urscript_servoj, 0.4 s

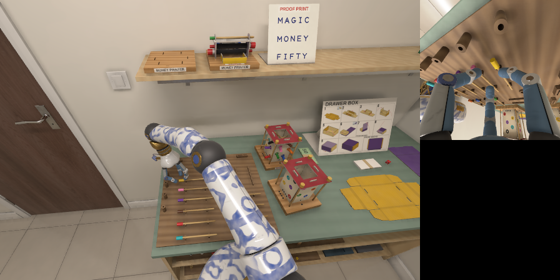R joints -23 69 29 50 -33 90 101, 523 275 861, -22 -33 -92, 60 -79 13, 36, tips 0 -26 146, 23 13 146, -23 13 147. Torso joints 534. Base. Head -2 43. Camera 23 149 1564, 73 -2 -68, -3 -100 0
servoj([-0.3995, 1.1984, 0.5090, 0.8687, -0.5762, 1.5760, 1.7699])
rq_move(190)
set_thumb([0.000, -0.026, 0.146])
set_index([0.023, 0.013, 0.146])
set_middle([-0.023, 0.013, 0.147])
set_torso([0.534])
set_base([0.000, 0.000, 0.0000])
set_head([-0.0286, 0.7535])

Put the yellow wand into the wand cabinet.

servoj([-0.4088, 1.2553, 0.4911, 0.8465, -0.5773, 1.5369, 1.7750])
set_index([0.022, 0.013, 0.146])
set_base([0.000, 0.000, -0.0001])
set_head([-0.0299, 0.7531])
